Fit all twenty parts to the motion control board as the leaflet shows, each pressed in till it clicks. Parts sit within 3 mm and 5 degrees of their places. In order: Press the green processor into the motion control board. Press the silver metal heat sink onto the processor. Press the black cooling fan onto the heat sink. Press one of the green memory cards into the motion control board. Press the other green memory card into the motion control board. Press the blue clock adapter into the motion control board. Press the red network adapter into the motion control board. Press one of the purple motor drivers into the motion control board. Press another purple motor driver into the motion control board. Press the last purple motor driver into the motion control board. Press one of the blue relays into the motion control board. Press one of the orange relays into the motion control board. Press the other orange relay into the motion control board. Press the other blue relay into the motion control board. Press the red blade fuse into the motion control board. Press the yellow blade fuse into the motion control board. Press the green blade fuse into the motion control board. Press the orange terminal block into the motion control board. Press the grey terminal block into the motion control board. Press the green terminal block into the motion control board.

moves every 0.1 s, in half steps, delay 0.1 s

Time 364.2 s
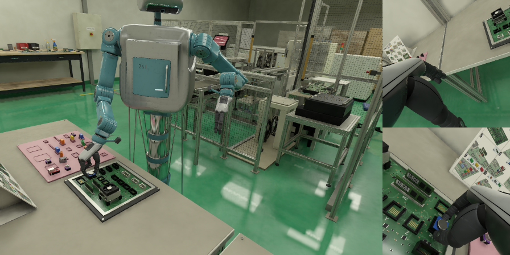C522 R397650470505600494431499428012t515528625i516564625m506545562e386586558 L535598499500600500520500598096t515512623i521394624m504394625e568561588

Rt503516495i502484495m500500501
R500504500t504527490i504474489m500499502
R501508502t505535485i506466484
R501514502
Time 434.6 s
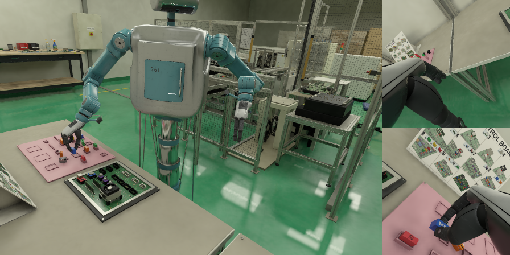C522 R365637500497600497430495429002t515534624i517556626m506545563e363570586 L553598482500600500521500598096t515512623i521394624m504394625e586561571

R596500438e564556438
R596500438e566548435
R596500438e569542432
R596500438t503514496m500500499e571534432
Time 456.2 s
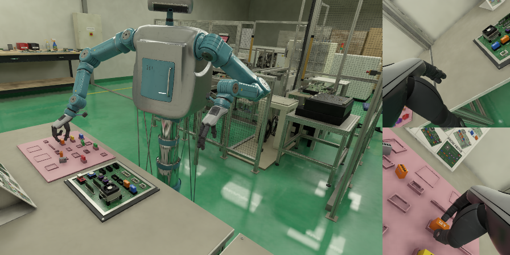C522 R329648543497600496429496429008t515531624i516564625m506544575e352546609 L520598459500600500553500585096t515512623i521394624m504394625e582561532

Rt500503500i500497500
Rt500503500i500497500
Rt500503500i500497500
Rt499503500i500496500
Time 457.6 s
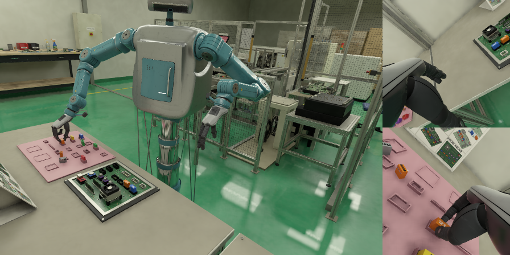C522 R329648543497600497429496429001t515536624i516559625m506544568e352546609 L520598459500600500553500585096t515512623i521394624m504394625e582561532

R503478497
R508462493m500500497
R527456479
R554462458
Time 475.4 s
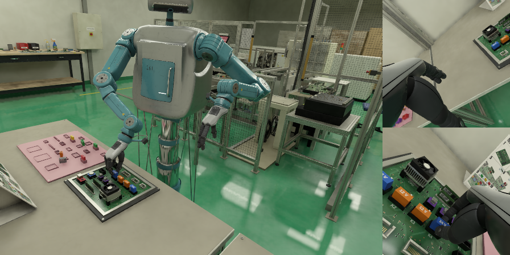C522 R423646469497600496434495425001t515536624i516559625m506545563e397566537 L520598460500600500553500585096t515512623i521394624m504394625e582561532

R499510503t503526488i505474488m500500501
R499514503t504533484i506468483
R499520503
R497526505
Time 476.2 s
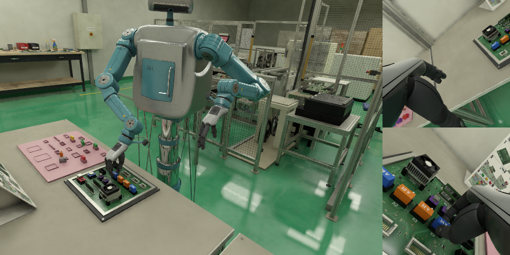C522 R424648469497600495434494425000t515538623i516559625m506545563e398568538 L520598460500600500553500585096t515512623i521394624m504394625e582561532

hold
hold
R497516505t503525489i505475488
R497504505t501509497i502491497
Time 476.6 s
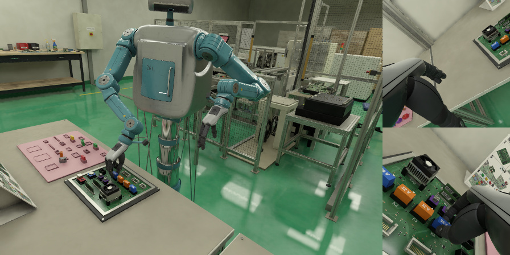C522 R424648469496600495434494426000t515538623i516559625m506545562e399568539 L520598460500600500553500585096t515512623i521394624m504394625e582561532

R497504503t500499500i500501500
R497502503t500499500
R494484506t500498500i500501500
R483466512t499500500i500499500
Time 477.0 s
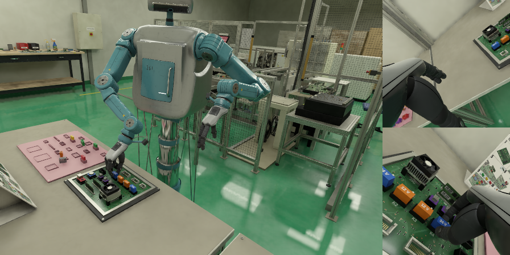C522 R423648469497600496434495425003t515536624i516562625m506545562e398568539 L520598460500600500553500585096t515512623i521394624m504394625e582561532

R460460525t499497500i499502500
R435466541500502500500t500496500m500500502e420482532
R421480550500504500500t500495500e416480541
R417492556i500501500m500500505e421482550
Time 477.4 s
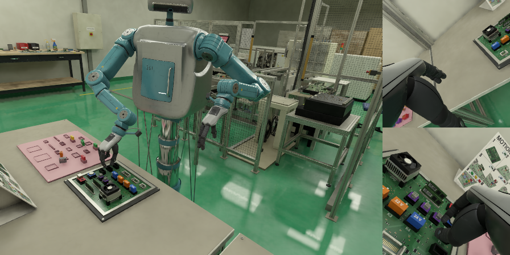C522 R415640475497600496433494426006t515533624i515563625m506545563e385566543 L520598459500600500553500585096t515512623i521394624m504394625e582561532

R413498557502504499500m500497506e428484556
R413500557502504499500m500499507e435482560
R415502556500504500500t500499501m500500505e440480561
R415502556500504500500m500501504e446478561
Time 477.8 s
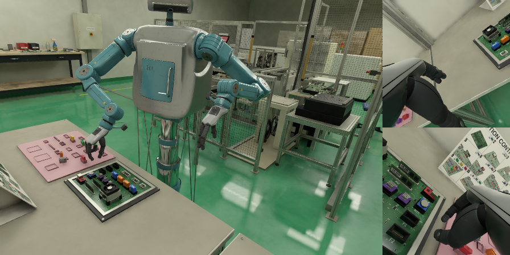C522 R395639488497600496431495428009t515530624i515564625m506543570e370562555 L520598459500600500553500585096t515512623i521394624m504394625e582561532

R422504552500504500500e455478558
R434506542m500500502e465480549
R451510532502502499500
R467512521
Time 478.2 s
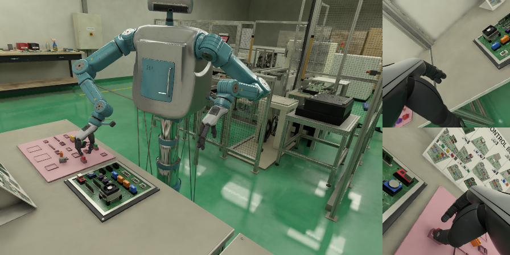C522 R379640498497600496429495429010t515529625i515564625m507543574e360557567 L520598460500600500553500585096t515512623i521394624m504394625e582560532

R485508511500502500500
R495504504
hold
hold
R500512500
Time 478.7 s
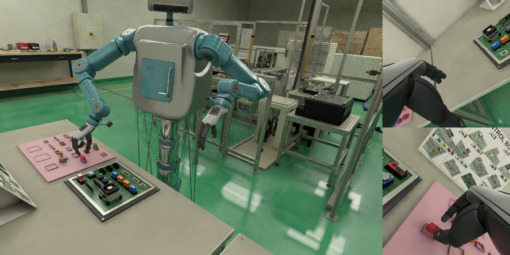C522 R376642500497600496429495430010t515529625i515564625m507543574e358557570 L520598460500600500553500585096t515512623i521394624m504394625e582561532

R500524500500502500500
R500524500
R500518500500502500500
R500510500
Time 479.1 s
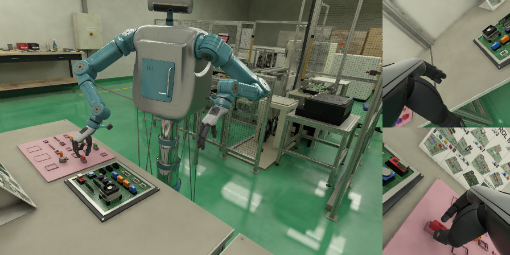C522 R376645500497600496428495431010t515529625i515564625m507543574e360559570 L520598459500600500553500585096t515512623i521394624m504394625e582561532

hold
hold
Rt500504500i500497500
Rt500506500i500495500
Rt500506500i500495500
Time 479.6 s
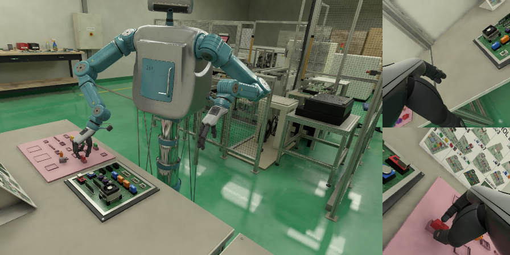C522 R376647500497600496428495431009t515530625i515564625m507543574e360560570 L520598459500600500553500585096t515512623i521394624m504394625e582561532

Rt501506500i501494500
Rt501506500i501495500
Rt500506500i501494500
Rt500505498i500495498
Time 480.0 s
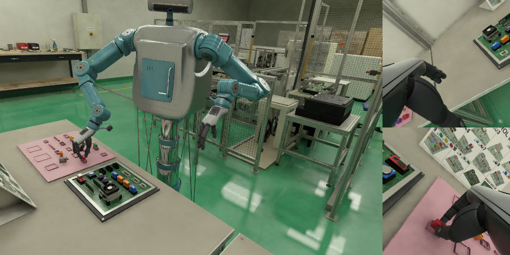C522 R376647500497600496428495431000t515536625i516558626m507543574e360560570 L520598460500600500553500585096t515512623i521394624m504394625e582561532

Rt501509496i502490496m500500497
Rt502514494i503487494
Ri502488495m500500497
Ri501487495m500500497
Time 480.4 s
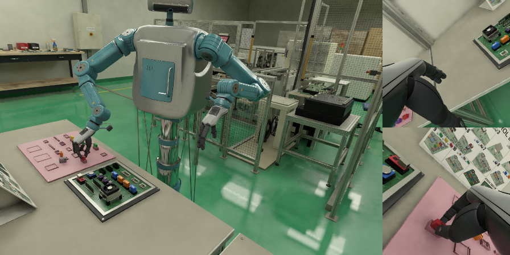C522 R376647501497600496428495431000t515537625i516556626m507543572e360560570 L520598459500600500553500585096t515512623i521394624m504394625e582561532

Rm500500497
Rm500500497
hold
R500494500m500500497
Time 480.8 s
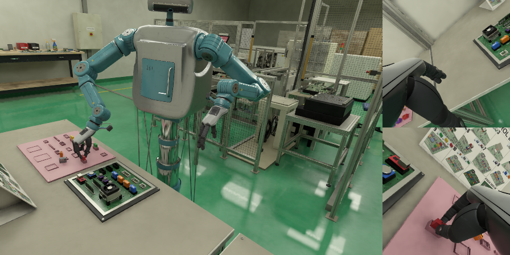C522 R376647501497600496428495431000t515538624i516557625m507544568e360560570 L520598459500600500553500585096t515512623i521394624m504394625e582561532

R500486500
R500480500
R501478497m500500497
R513476489e498490486
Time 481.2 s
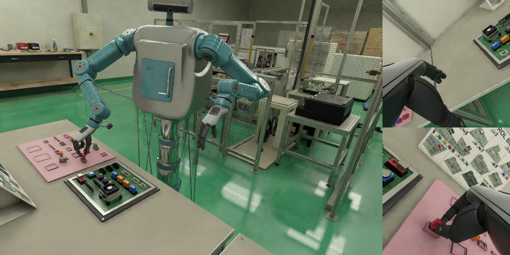C522 R376644501497600496428495431000t515538624i516557625m507544565e359559570 L520598460500600500553500585096t515512623i521394624m504394625e582561532

R531476478
R553482460501498502500m500501499
R570490449501496502500
R580496441500496500500e549518436
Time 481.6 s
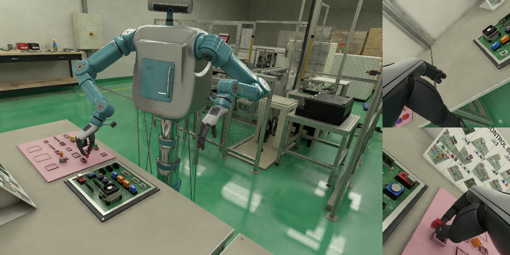C522 R382639496497600496428495431000t515538624i516557625m507544563e361558565 L520598460500600500553500585096t515512623i521394624m504394625e582561532

R582500441e555516434
R576502447500496500500e555516441
R565506454e553516454
R548510466e542514468
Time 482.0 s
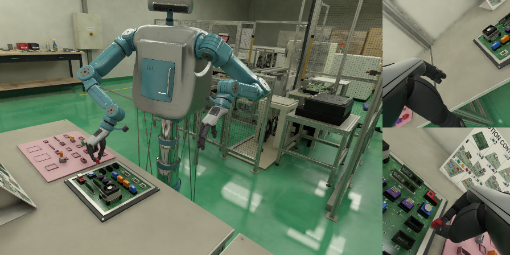C522 R401639482497600497430495429000t515538624i516557625m507545563e372562552 L520598459500600500553500585096t515512623i521394624m504394625e582561532

R531514478e531510480
R513510489
R503504497
hold
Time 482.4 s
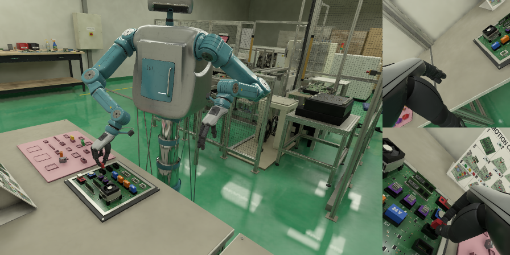C522 R406642478496600497430495429000t515538624i516557625m507545563e379564547 L520598459500600500553500585096t515512623i521394624m504394625e582561532

hold
R500502500500498500500
R501504502
R499506503498498501500
R500508500
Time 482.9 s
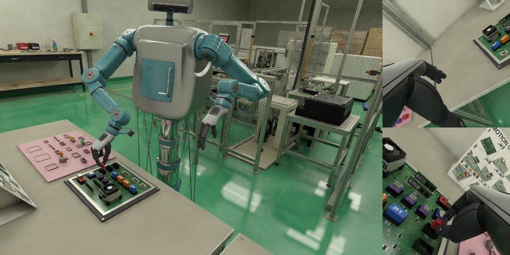C522 R406642478497600496431495428000t515538624i516557625m507545563e379565547 L520598459500600500553500585096t515512623i521394624m504394625e582561532

R500510500
R500510500
R500508500
R500508500
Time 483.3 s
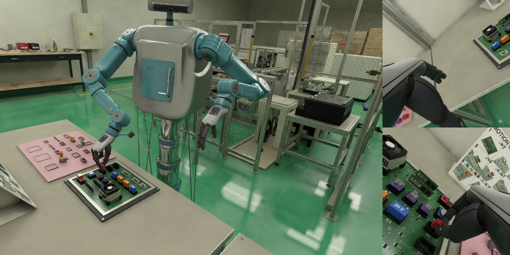C522 R406644478496600496431494428000t515538624i516557625m507545563e380566547 L520598459500600500553500585096t515512623i521394624m504394625e582561532

R500512500
R500512500
R501510502
hold
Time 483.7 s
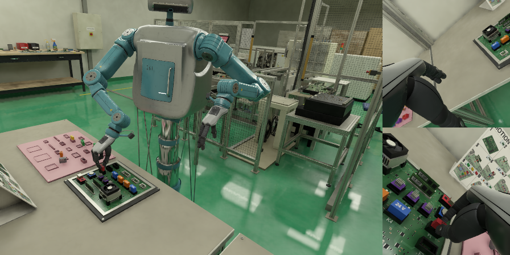C522 R406645478496600495431494428000t515538624i516557625m507545563e381566547 L520598460500600500553500585096t515512623i521394624m504394625e582561532

hold
R499510503502500499500t502521492i504478490m500500501
R499514503t504531484i507467482
R499520504t504533483i507466481
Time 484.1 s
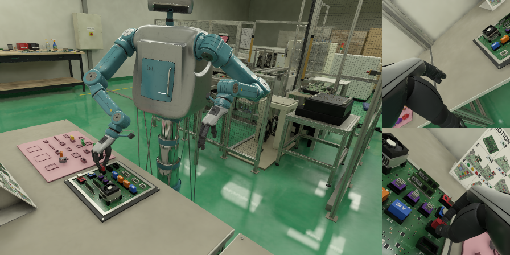C522 R406645478496600495431494428000t515539624i516557625m507545563e381566547 L520598460500600500553500585096t515512623i521394624m504394625e582561532

R500526506
R500532506m500500499
R499532504
hold
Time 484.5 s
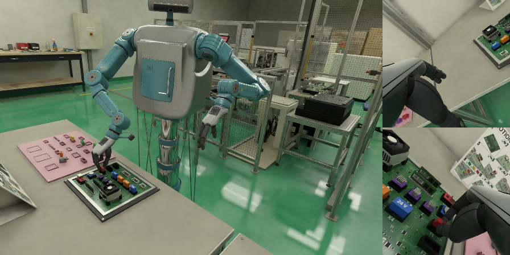C522 R406647478496600495431494428000t515540623i516557625m507545563e382567548 L520598460500600500553500585096t515512623i521394624m504394625e582561532

R500530506
hold
hold
R497516505t504525488i505473487
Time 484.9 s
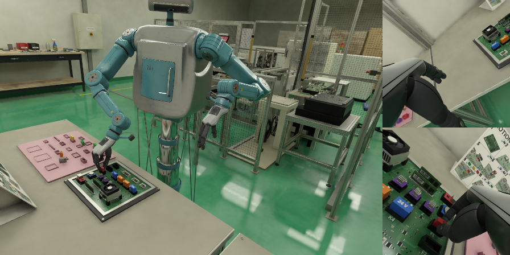C522 R407647478496600495431493428000t515540623i516557625m507545563e382567548 L520598460500600500553500585096t515512623i521394624m504394625e582561532

R497504505t501509497i502490497
R499504504t500499500i499500500
R499500504t499499500i499501500
R496484508t499499500i499502500e485488500
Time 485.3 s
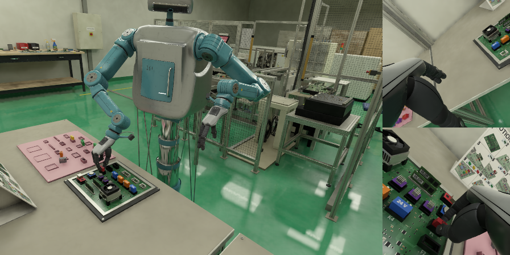C522 R406647478497600496431494428000t515539624i516558626m507545563e382567548 L520598459500600500553500585096t515512623i521394624m504394625e582561532

R486466515t499501499i500498499e469480508
R465462536t500498500i500500499e448476527
R449468558t500493500i499505499m500500502e433476548
R436480570t500492501i499506500m500499507e432478563
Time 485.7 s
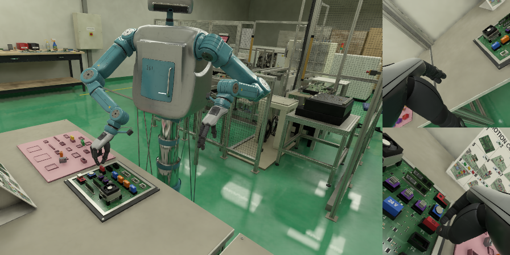C522 R403642483497600496431495427000t514538623i516558625m507545563e375564551 L520598459500600500553500585096t515512623i521394624m504394625e582561532

R431492574500502500500t501494501m499500506e438478570
R430498577m499500503e446476574
R430500577t501498500m500498504e450474574
R430502577t500499500m500499504e455470577
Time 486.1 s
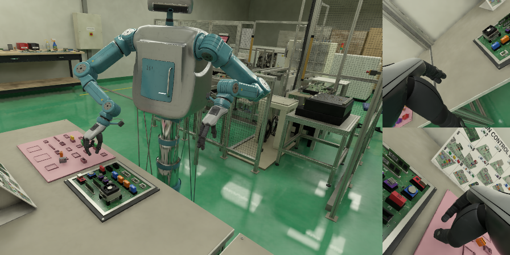C522 R391639496497600496431494428009t515531624i515564625m506544568e362559565 L520598460500600500553500585096t515512623i521394624m504394625e582561532

R430502577m500499504e461468577
R432500576e468466577
R432500576502502499500m500501502e472464576
R430500577e478462576
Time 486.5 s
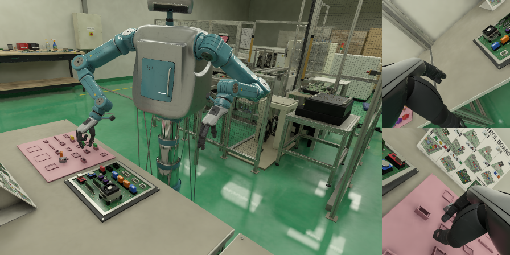C522 R376639513496600496431494428009t515529624i515565625m506542573e353552582 L520598460500600500553500585096t515512623i521394624m504394625e582560532

R429500575e484460574
R430502577e489460571
R430502577500502500500e492460568
R430502577
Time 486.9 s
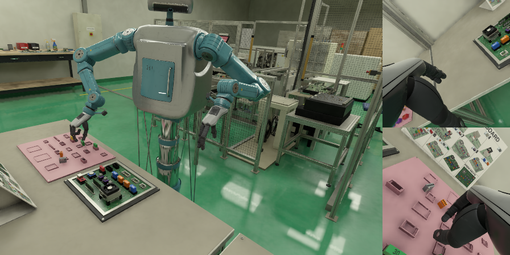C522 R361639529497600496430495429010t515529624i515565625m506543574e349544598 L520598460500600500553500585096t515512623i521394624m504394625e582560532

R431502574
R438504568
R445506559
R461512544
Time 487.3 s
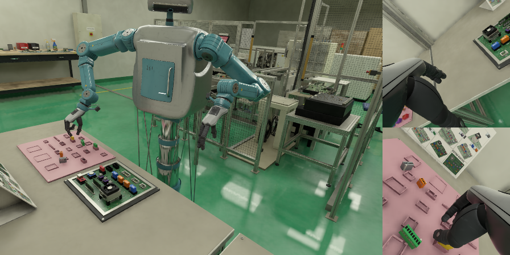C522 R345639547497600496430495429010t515529624i515565625m506543574e349536611 L520598460500600500553500585096t515512623i521394624m504394625e582561532

R475516527500502500500
R487512512
hold
hold
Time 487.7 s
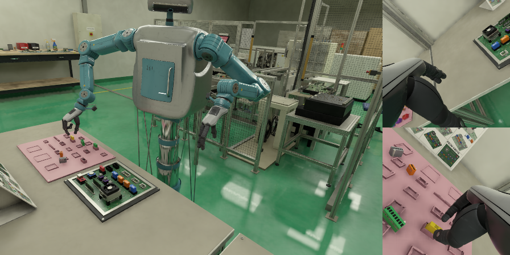C522 R338642554497600496429495430010t515529624i515565625m506543574e350535614 L520598460500600500553500585096t515512623i521394624m504394625e582561532

hold
R501512497
R503522495501502502500
R503524495
